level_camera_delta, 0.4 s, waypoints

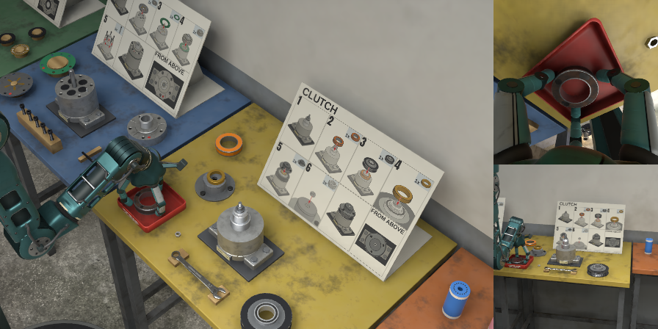R -246 1336 1156, 0 100 0, -41 0 -91, 77, tips 0 -47 152, 39 23 152, -43 25 153. Camera 2177, 0 72 69, 100 0 0

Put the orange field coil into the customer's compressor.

R500471500500500500515t500491500i509505500m495503500
